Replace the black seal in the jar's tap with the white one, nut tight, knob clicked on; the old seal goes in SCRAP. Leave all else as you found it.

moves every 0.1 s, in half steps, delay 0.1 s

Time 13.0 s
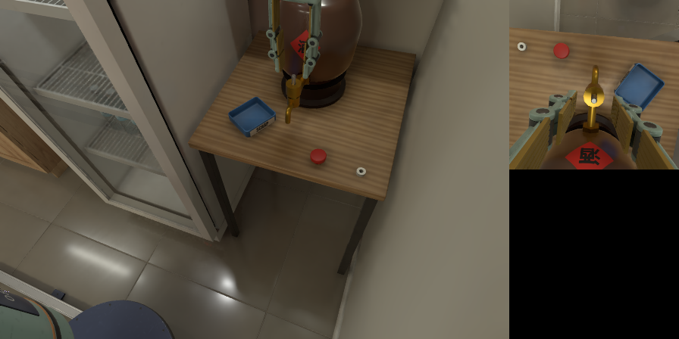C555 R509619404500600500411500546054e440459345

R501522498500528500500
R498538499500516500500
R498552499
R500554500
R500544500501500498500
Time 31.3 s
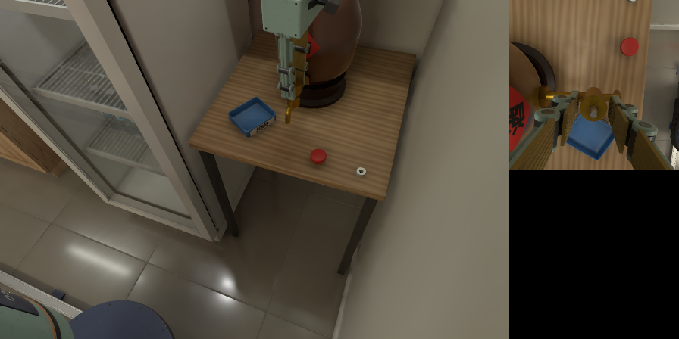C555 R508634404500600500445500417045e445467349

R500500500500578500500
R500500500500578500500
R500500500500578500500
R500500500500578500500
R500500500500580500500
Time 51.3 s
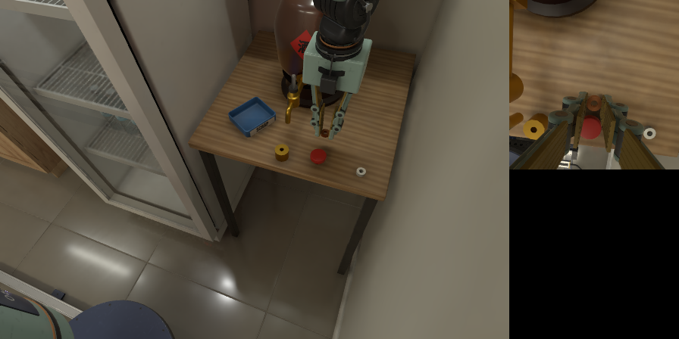C555 R528663389498600499592501461022e465489346

R497534501
R499522502501500498518
hold
hold
hold
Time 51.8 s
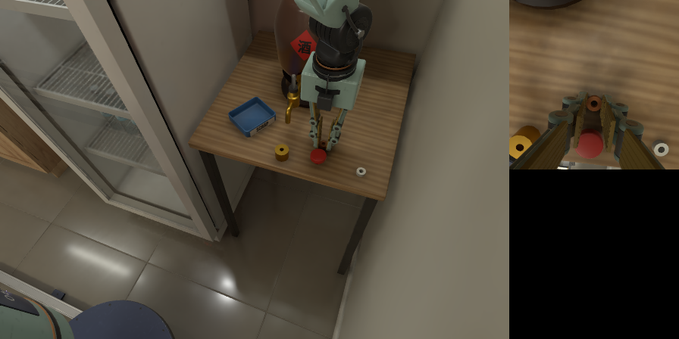C555 R528672389500600500592500461022e468495348

hold
hold
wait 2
R500488500
R500470500
R500446500
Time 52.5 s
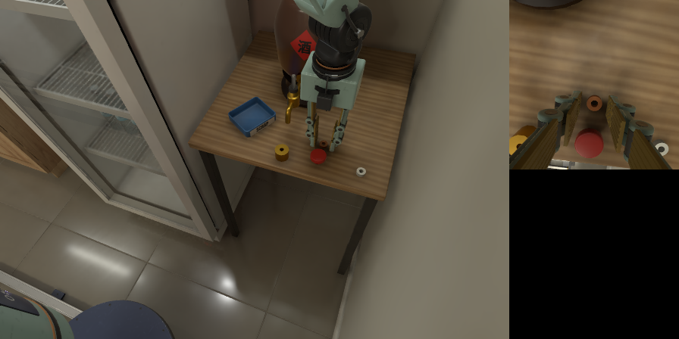C555 R528671389500600500592500461040e467494348

R500426500
R500408500
R500396500
R499392502
R497388503
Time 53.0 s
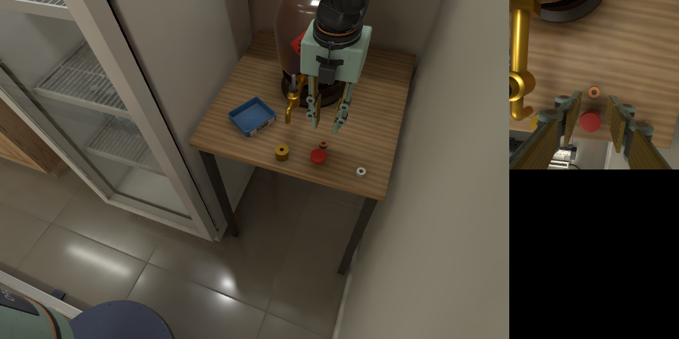C555 R528650389501600500592499461040e461479343

R491388508
R480394514
R462414529
R445438542
R434468551
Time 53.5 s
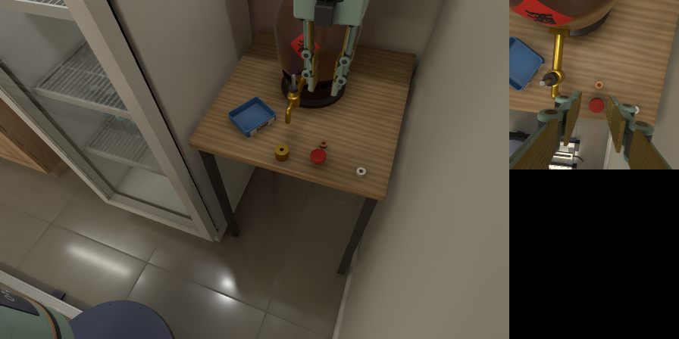C555 R523622393501600501592499461040e449462339

R431492552
R448510539
R471514522
R489510507
hold
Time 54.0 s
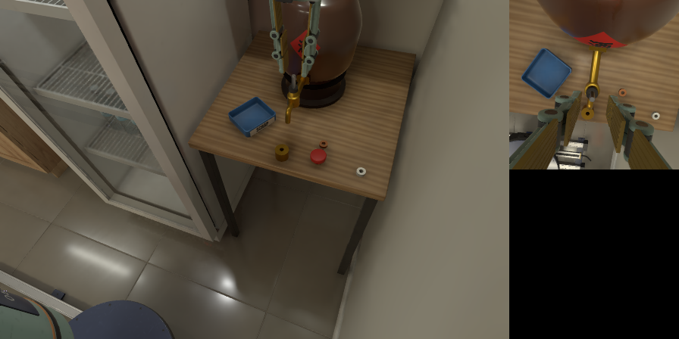C555 R509619403501600499592499461040e440459345

hold
R500500500
R499502502
R500514500
R500530500
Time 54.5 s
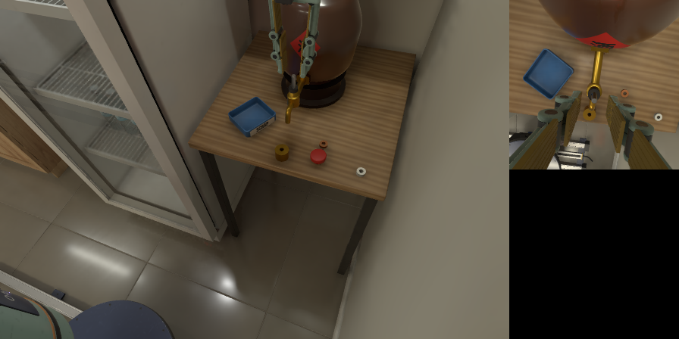C555 R508620404500600500592500461040e440459345

R500546500
R500554500
R500548500
R500536500
R500518500
